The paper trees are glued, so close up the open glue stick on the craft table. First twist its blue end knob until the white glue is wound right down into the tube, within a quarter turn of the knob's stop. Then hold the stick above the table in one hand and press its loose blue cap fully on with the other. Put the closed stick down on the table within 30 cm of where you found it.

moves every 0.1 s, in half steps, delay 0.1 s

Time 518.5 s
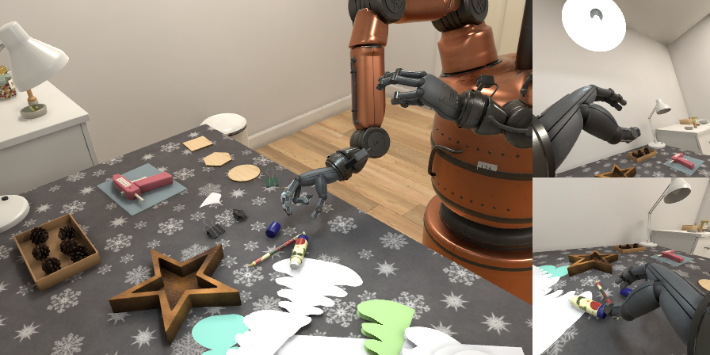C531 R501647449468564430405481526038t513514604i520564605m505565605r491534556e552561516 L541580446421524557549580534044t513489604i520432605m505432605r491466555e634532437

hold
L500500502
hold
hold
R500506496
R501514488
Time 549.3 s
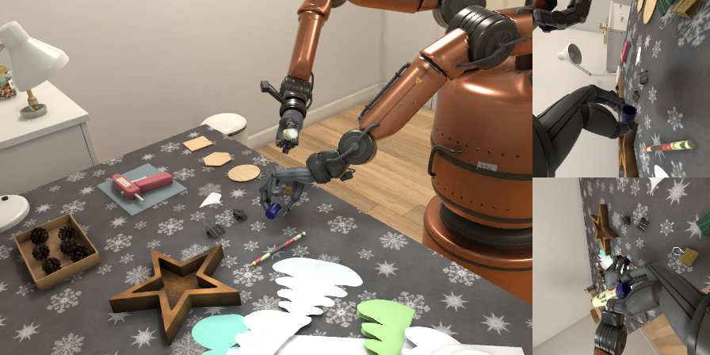C531 R497618485510462408462584461017t512523604i520552606m505553605r492536547e534559579 L487641455446578468578532446019t513476604i520444605m505445605r491464547e590565467

R506516502495514516500 L518458495501526526500e514486471
R508516500495514516500 L518460493501526526500e514494471
R508516502497514516500t503516495 L518460495501524526500e515496473
R508516500497514516500 L518462495501518526500
R506516502495514516500 L516466501499506524500
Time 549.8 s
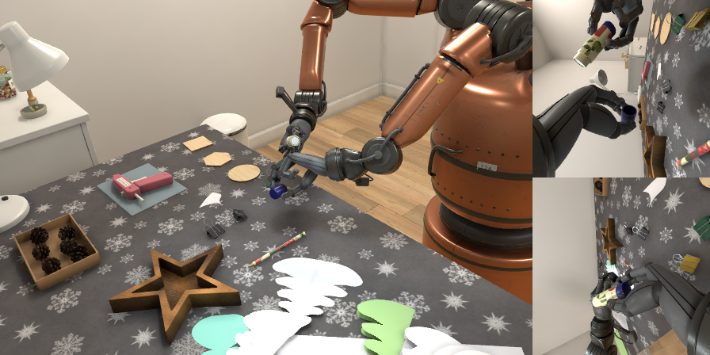C531 R499623485504459409446576464017t512523604i520553606m505553605r492536547e534567582 L491629454423562484554549431019t513476604i520444605m505445605r491464547e594563460

R506516502495512516500 L516470505495492524500
R508514502495512516500 L519474509495480524500
R506514502495512514500 L519476509495474522500
R506512500497510510500 L519478511493472522500
R504508500496508508500 L519478511493470522500
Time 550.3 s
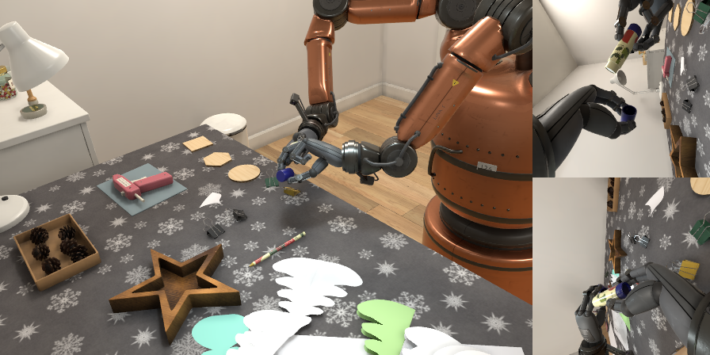C531 R500627485499455411432565468017t512523604i520553606m505553605r492536547e533575581 L495621455414542471550558436019t513476604i520444605m505445605r491464547e596557459

L519478511495470522500
L519478511493472522500
L519480511493472520500
L519478511495470522500
L519478509495470522500
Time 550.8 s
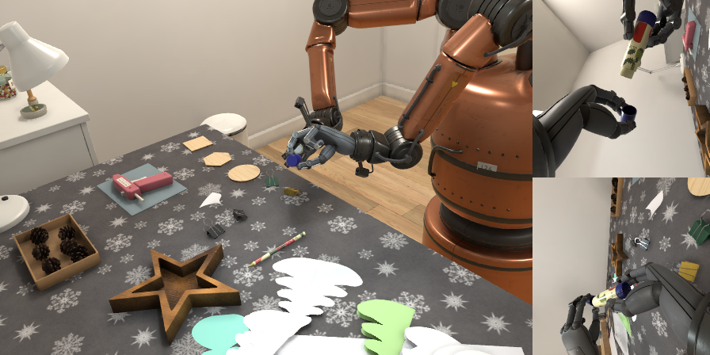C531 R501628485498454411429563469017t512523604i520553606m505553605r492536547e533576581 L501615457419523446554566447019t513476604i520444605m505445605r491464547e594557463

L517478511493472522500
L515484515493476520500
L511490519495478518500
L505502526497486512500
L502512534498494506500
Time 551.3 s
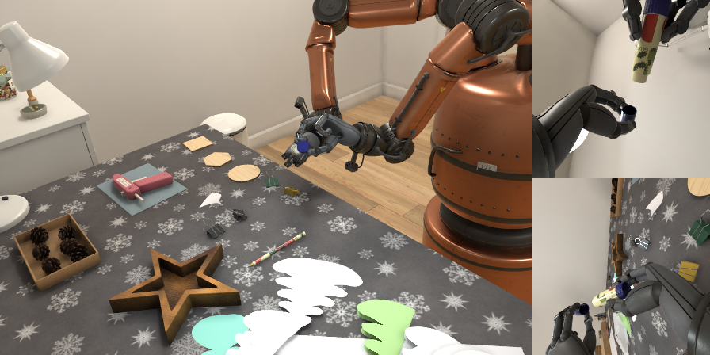C531 R501628485498454411429563469017t512523604i520553606m505553605r492536547e533576581 L505610461432505427552573456019t513476604i520444605m505445605r491464547e590562469

L500516530
L499514522500498500500
L499506512
hold
hold
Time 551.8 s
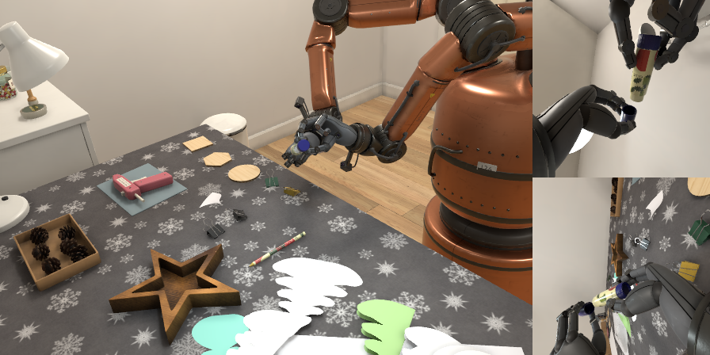C531 R501628485498454411429563469017t512523604i520553606m505553605r492536547e533576581 L505613467433504426552574457019t513476604i520444605m505445605r491464547e588566472

hold
L496502502508510496500
L492506504516518491500
L492508504519520489500
L492508504519518489500
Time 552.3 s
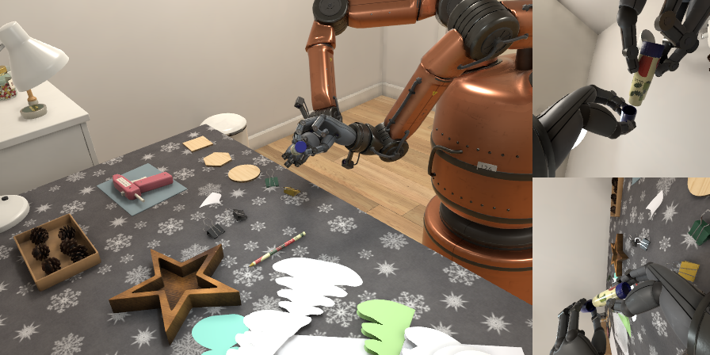C531 R501627485498454411429563469017t512523604i520553606m505553605r492536547e533576581 L503615468426515434552575459019t513476604i520444605m505445605r491464547e590563470

L490508507520518491500
L490508507518518491500t500488496m500507497r500499500
L494508508512512493500
L499506510
L503506510
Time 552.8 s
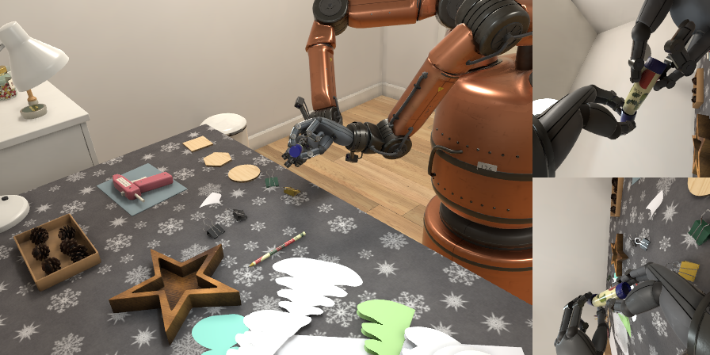C531 R501628485498454411429563469017t512523604i520553606m505553605r492536547e533576581 L501618470421527446552576462019t512476604i520444605m505445605r491464547e591561467

L506504508
L504500508498498502500
L500494508494494504500
Rt503516495i499491497 L500498506490488507500
L504504506486482509500
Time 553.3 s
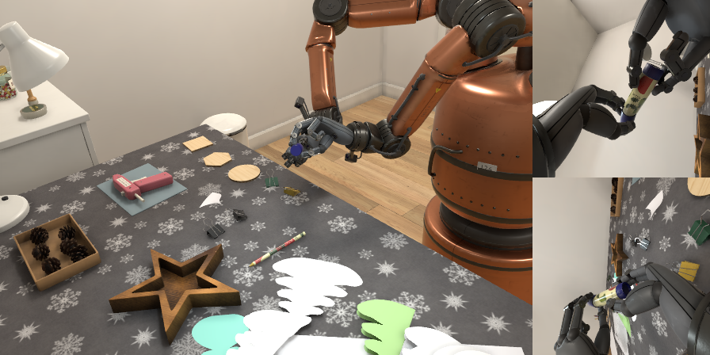C531 R501627485498454411429563469017t513523604i520553606m505553605r492536547e533576581 L502618472423523441552576461019t511476604i520445605m505445605r491464547e590563469

L504502506485478511500
L500500506487480511500
L500500508490484509500
L500502506494490504500
L500504506496496502500
